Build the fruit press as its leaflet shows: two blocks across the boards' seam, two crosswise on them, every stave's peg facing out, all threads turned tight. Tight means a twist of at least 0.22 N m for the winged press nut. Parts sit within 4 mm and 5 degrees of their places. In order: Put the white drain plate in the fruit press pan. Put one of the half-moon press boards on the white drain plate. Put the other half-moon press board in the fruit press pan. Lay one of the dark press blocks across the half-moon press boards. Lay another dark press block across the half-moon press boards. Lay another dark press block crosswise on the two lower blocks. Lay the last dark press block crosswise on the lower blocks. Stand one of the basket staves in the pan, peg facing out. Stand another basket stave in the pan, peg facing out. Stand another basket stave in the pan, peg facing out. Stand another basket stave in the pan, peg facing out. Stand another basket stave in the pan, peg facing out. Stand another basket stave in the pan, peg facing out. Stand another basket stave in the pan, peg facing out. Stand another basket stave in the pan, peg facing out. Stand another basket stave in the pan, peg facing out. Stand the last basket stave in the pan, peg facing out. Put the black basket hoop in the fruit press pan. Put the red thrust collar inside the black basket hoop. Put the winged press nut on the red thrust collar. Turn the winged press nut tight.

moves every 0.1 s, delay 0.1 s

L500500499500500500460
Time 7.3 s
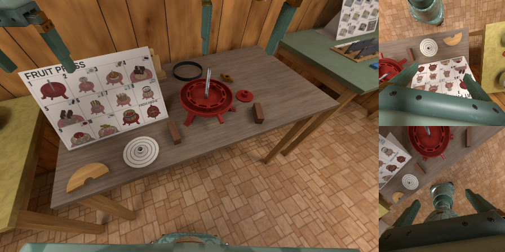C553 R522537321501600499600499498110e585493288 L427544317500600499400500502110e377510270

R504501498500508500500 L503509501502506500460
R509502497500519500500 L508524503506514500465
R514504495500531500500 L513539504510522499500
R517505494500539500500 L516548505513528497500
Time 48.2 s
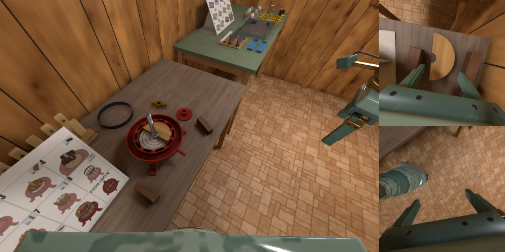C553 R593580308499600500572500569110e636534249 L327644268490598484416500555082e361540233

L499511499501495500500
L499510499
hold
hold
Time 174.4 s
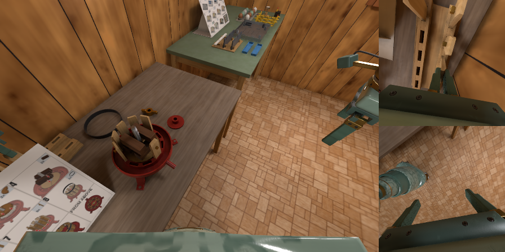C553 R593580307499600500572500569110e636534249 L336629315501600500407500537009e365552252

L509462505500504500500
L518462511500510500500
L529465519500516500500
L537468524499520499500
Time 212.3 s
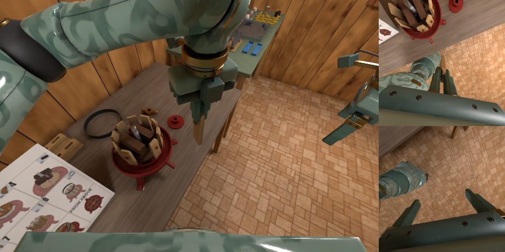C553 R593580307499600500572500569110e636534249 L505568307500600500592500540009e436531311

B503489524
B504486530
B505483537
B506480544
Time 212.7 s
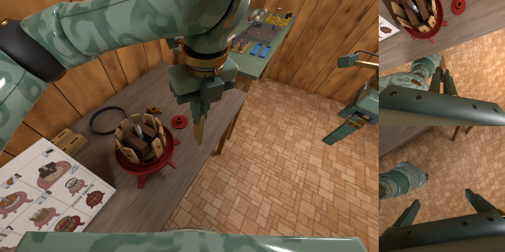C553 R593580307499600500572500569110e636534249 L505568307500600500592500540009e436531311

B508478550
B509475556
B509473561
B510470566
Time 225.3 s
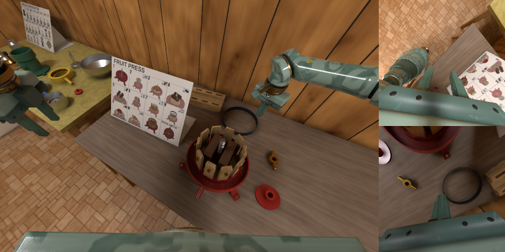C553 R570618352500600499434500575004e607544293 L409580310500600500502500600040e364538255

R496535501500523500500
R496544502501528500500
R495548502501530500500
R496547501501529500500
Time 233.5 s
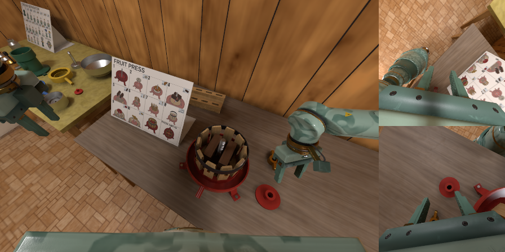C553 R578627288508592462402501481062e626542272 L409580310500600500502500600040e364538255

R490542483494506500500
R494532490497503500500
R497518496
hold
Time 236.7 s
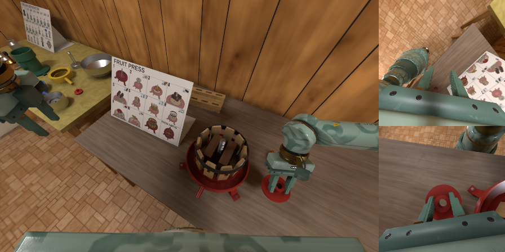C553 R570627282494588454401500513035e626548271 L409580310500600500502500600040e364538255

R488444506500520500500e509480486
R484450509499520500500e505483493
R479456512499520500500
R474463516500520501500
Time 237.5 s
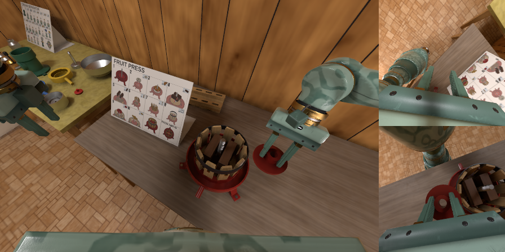C553 R551595294470588464424500565035e627538270 L409580310500600500502500600040e364538255

R451496533500520501500
R450499533501520501500e471505533
R454500530501518501500e472504529
R468506521501513500500e479505520
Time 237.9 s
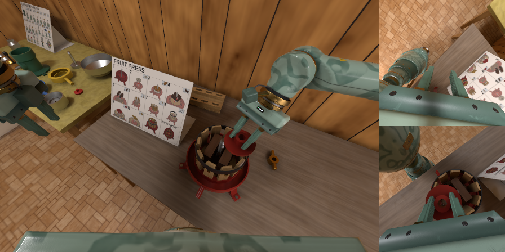C553 R531594307461588474445501583035e617540284 L409580310500600500502500600040e364538255

R483511512501507500500
R494509505
R499504501
hold
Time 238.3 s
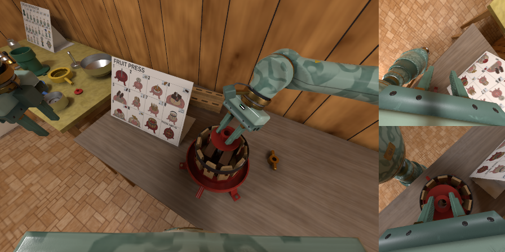C553 R525597311459589478452500588035e611542290 L409580310500600500502500600040e364538255

hold
R499502501
R498506501
R498508501499500500500
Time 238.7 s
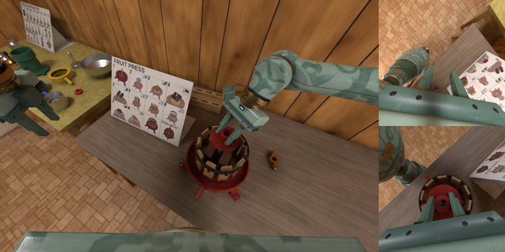C553 R524598312459589478452500588035e610542290 L409580310500600500502500600040e364538255

R499508500
R500507499
R501506499
R501503499
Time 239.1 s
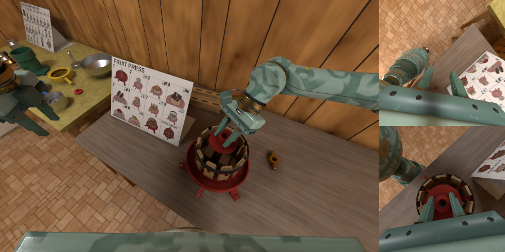C553 R524602312459588477452501588035e610544290 L409580310500600500502500600040e364538255

hold
R500499500
hold
R500501500
R500512499
R500524499
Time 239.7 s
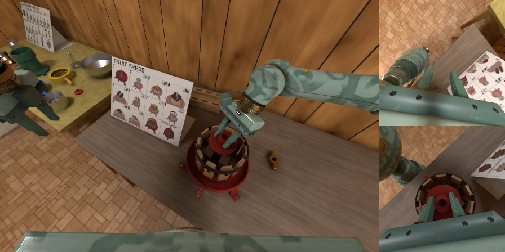C553 R524603312459588477452501588035e609545290 L409580310500600500502500600040e364538255

R501526499
R501520500
R501510500
R500503499
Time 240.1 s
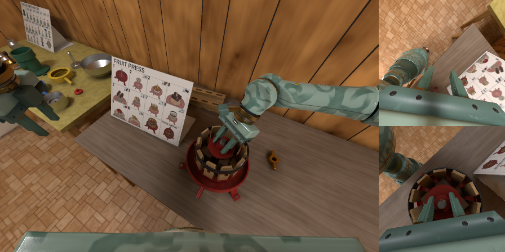C553 R524613312459588477452501588035e609550290 L409580310500600500502500600040e364538255

hold
hold
R500501499501500500517
hold
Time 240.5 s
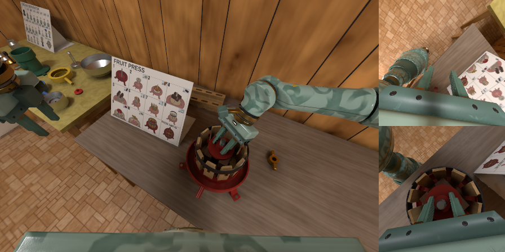C553 R524614312459588477452501588041e608550290 L409580310500600500502500600040e364538255

R500501499
hold
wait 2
R500485499
R500470501
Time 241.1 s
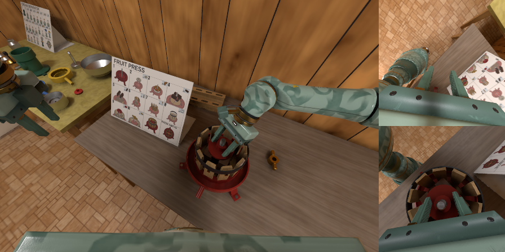C553 R524614312459588477452500588052e609550290 L409580310500600500502500600040e364538255

R503462507500498499500
R508465515501495498500
R517479530503490496500
R525496541504486494512
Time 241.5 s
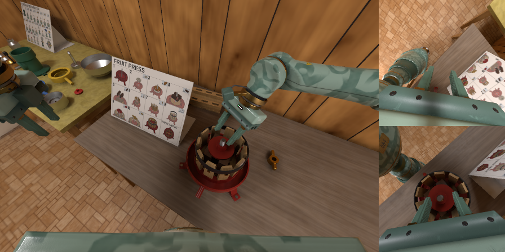C553 R526600316462590477448500586052e609543291 L409580310500600500502500600040e364538255

R536511538505484492500
R544521528506484492500
R549528516507484493500
R551532508507484493500
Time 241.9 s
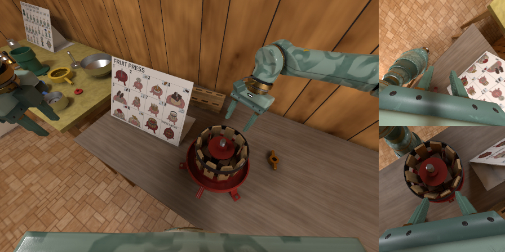C553 R542605330476594477431500572064e606539294 L409580310500600500502500600040e364538255

R552535503507484493500
R551535500507484494500
R549536495508484495500
R546536490509484495500e520506480
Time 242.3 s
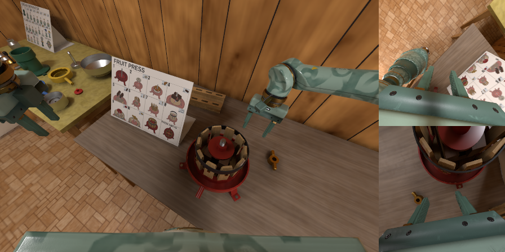C553 R562619332488598482416500554064e611541289 L409580310500600500502500600040e364538255

R544537484509484495500e520505479
R541536481508485496500e520508477
R539536478508485496500
R537535478508486497500
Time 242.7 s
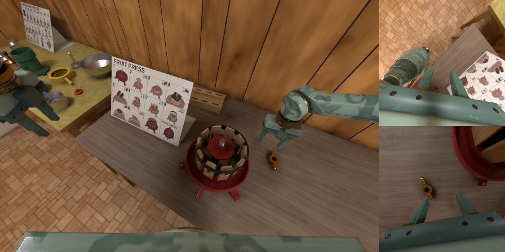C553 R580635325497600492406500534064e619544281 L409580310500600500502500600040e364538255

R527532483506489498500
R515527490503494499500
R506516496
R502506499501500500500
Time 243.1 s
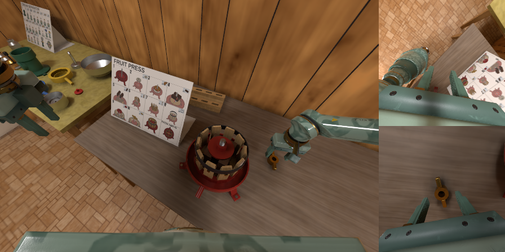C553 R589647319499600499402500521064e624549273 L409580310500600500502500600040e364538255

R500500499501500500500
hold
R499501500
R498509500
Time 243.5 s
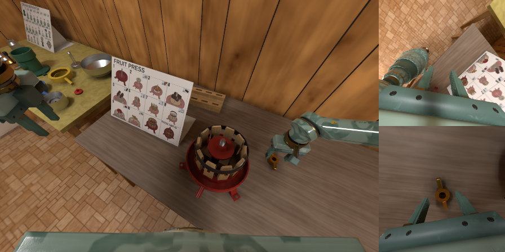C553 R590648319499600500402500521064e625550272 L409580310500600500502500600040e364538255

R498517499
R499520498
R500518499
R500511499
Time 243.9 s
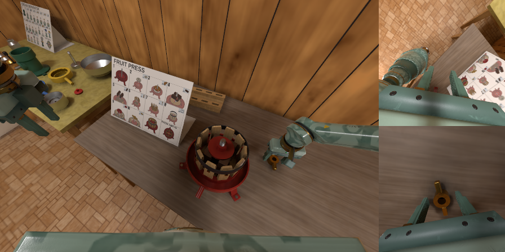C553 R589655318499600499402500521064e623553274 L409580310500600500502500600040e364538255

hold
hold
R500499500500501499460
R500500500500501499460
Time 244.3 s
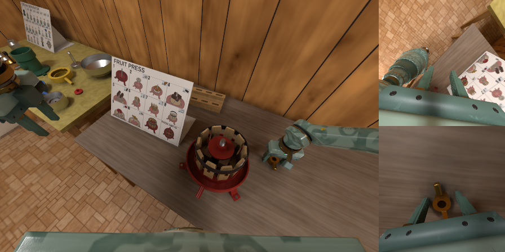C553 R589657318500600500402500521059e622555274 L409580310500600500502500600040e364538255

R500500500500500500460
R500500500500500500490
R500500500500500500490
R500500500500500500490
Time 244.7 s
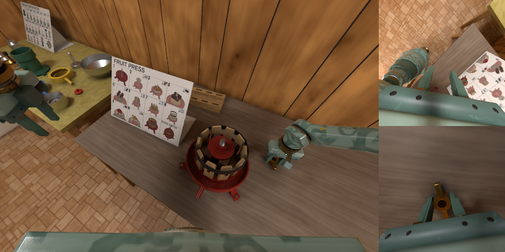C553 R589656319500600499402500522038e622555275 L409580310500600500502500600040e364538255

hold
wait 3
R499484499500496500500
R498467499500492500500
R494452500500482500500
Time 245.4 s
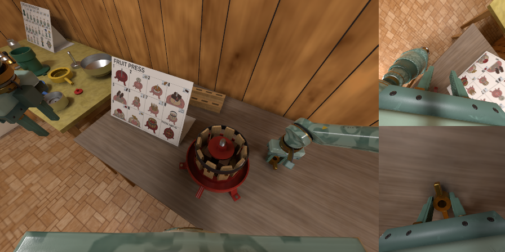C553 R589653318500600500402500518038e622554274 L409580310500600500502500600040e364538255

R491445499500472500500e508469495
R489441499500466500500
R489441499499464500500
R487442499499463499500
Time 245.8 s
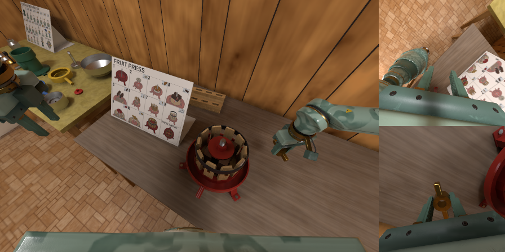C553 R585631318500600500402500479038e627542271 L409580310500600500502500600040e364538255

R483442499499462499500
R476446498499459500500
R468451497500457500500
R458459496500456500500
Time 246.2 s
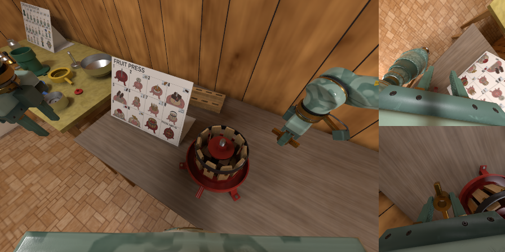C553 R578609318500600500429500430038e627532270 L409580310500600500502500600040e364538255

R450468495500456500500e479476525
R445480495500457500500
R442488495500460500500
R441494494500462500500
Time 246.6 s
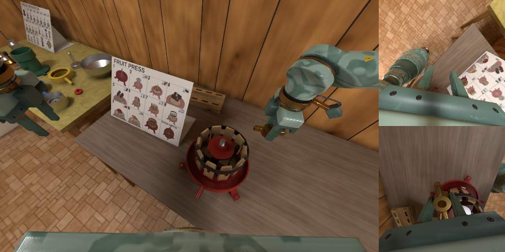C553 R558598316501600501483501402038e619523279 L409580310500600500502500600040e364538255

R440497494500464500500
R441498494500465501500
R445500494500467501500
R461506495500477501500
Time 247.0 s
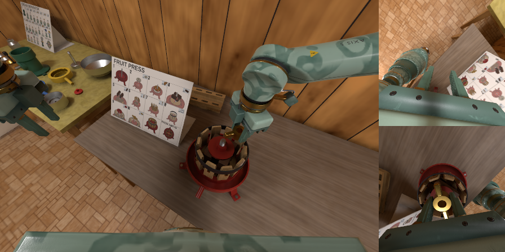C553 R534597314500600501533501406038e603519294 L409580310500600500502500600040e364538255

R479511497500488501500
R493508499500495501500
R498502500
hold
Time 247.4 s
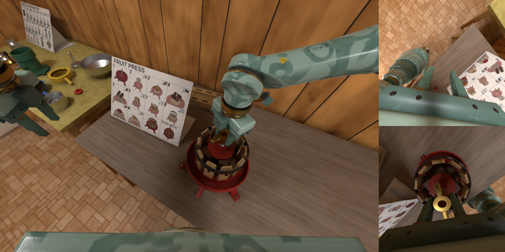C553 R526600313500600501549501413038e593521299 L409580310500600500502500600040e364538255

hold
hold
hold
R503502501
R505505502501500500500
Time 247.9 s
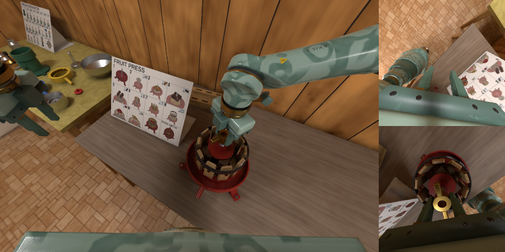C553 R526600313500600501549501413038e593521299 L409580310500600500502500600040e364538255

R504507501
R502508500
R501508500
R500507500
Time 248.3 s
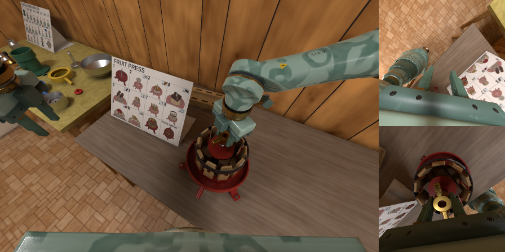C553 R527604314500600501549501413038e594523299 L409580310500600500502500600040e364538255

hold
R500501499
hold
hold
R500501500502521501500
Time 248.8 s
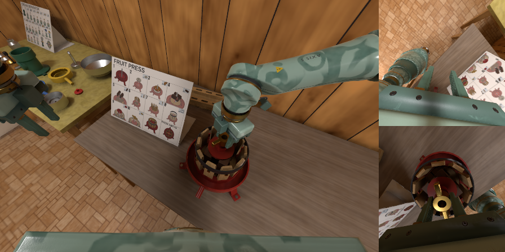C553 R528605314500600500548500413038e593524300 L409580310500600500502500600040e364538255

R500501500502543501500
R500501500502553501500
R500501500502554501500
R501501500502554501500
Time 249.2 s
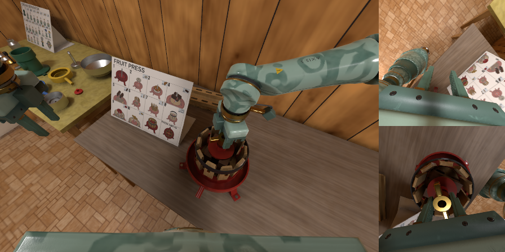C553 R528605313501600500503500400038e594527300 L409580310500600500502500600040e364538255

R501501501502554501500
R501500501502554500500
R501500501501554500500e501509500
R501500501501554500500
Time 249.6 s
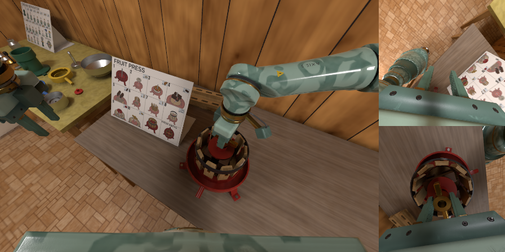C553 R528605313501600500433501426038e596532300 L409580310500600500502500600040e364538255

R502500501501551500500
R502500502501533499500
R502501502501514499540
R503501502501503499540
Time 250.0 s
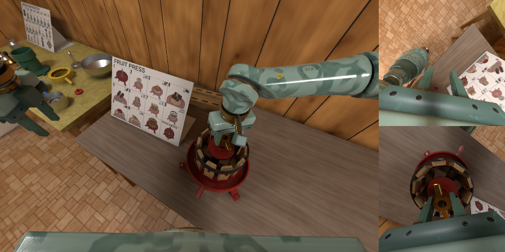C553 R527606313501600500402501482038e597536300 L409580310500600500502500600040e364538255

R502500500500500499540
R500499499500500499532
hold
hold
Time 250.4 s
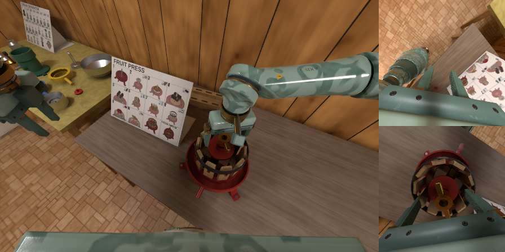C553 R528606314502600500401502484110e596536300 L409580310500600500502500600040e364538255

hold
hold
R486499482500500501500
R472498465499500502500
R464498464
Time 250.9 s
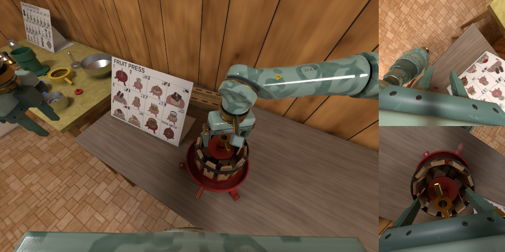C553 R526606311502600500401502485110e595536300 L409580310500600500502500600040e364538255

R462499476500500501500
R461500493
R462500508
R469500523
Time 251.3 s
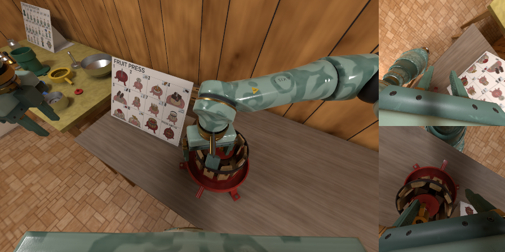C553 R511606301501600500401501485110e582538306 L409580310500600500502500600040e364538255

R481500533
R498500538
R513500537
R528500527
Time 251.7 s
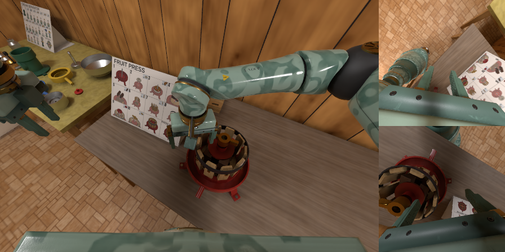C553 R503606313501600499401501485110e573538308 L409580310500600500502500600040e364538255

R537500515
R539500498
R536500484
R525500471
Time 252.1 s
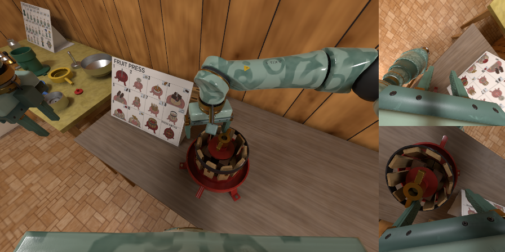C553 R516606320500600500401500485110e585537305 L409580310500600500502500600040e364538255

R512500463
R494501461
R480501465
R467500477
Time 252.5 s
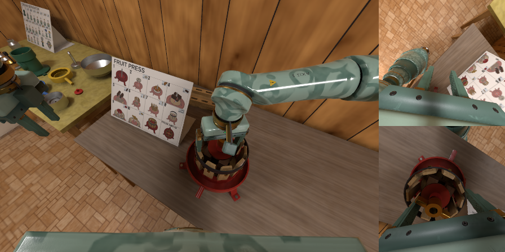C553 R521606307500600500401500485110e592538302 L409580310500600500502500600040e364538255

R461500492
R462500509
R469500522
R482500533
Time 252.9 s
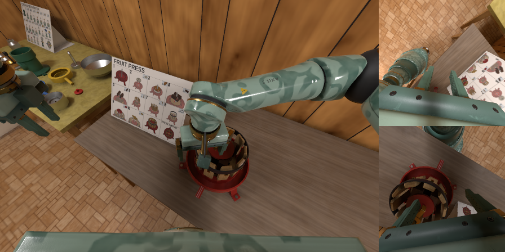C553 R507607303501600500401501485110e578539307 L409580310500600500502500600040e364538255

R497500538
R514500536
R527500529
R536500515
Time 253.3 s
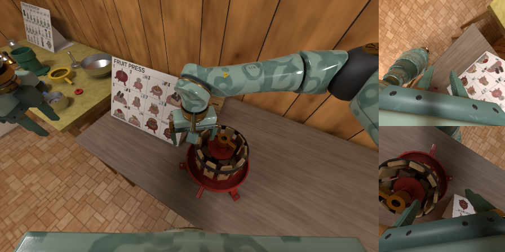C553 R505607317501600499401500485110e575539307 L409580310500600500502500600040e364538255

R540500500
R536500483
R526500471
R510501463
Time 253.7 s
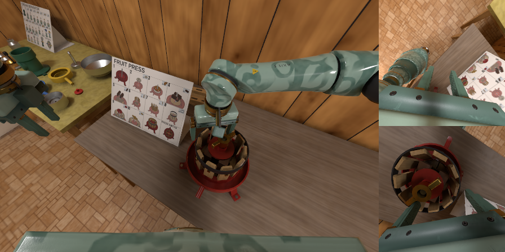C553 R519607318500600500401500485110e589538303 L409580310500600500502500600040e364538255

R496501461
R479501466
R468500476
R461500492
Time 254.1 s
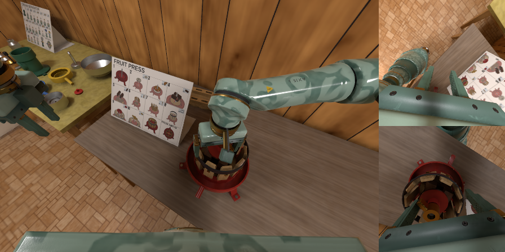C553 R518607304500600500401500485110e589539303 L409580310500600500502500600040e364538255

R462500508
R469500523
R481500533
R498500538
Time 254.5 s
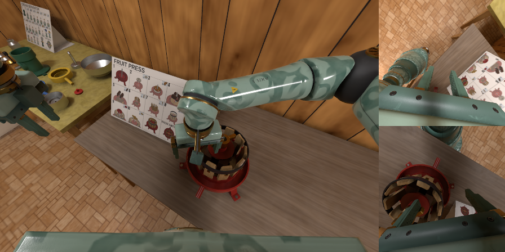C553 R504608305501600500401501485110e575540307 L409580310500600500502500600040e364538255

R513500537
R528500528
R536500515
R539500498
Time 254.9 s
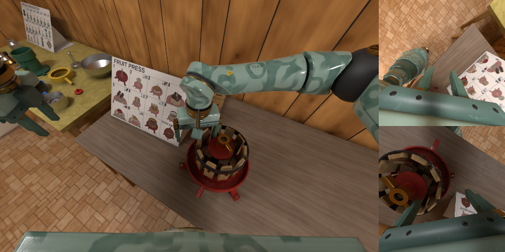C553 R508608320500600499401500485110e577539307 L409580310500600500502500600040e364538255

R536500484
R525500471
R512500463
R495501461
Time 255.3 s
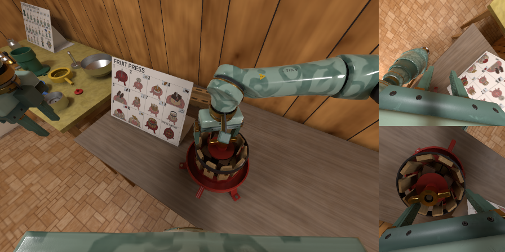C553 R521608315500600500401500485110e591538302 L409580310500600500502500600040e364538255

R480501465
R467500477
R461500492
R462500509
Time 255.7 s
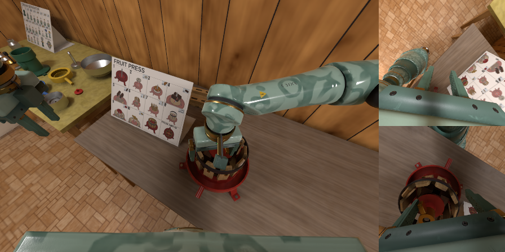C553 R515608301500600500401500485110e586540304 L409580310500600500502500600040e364538255

R468500522
R480500534
R494500541
R510500547
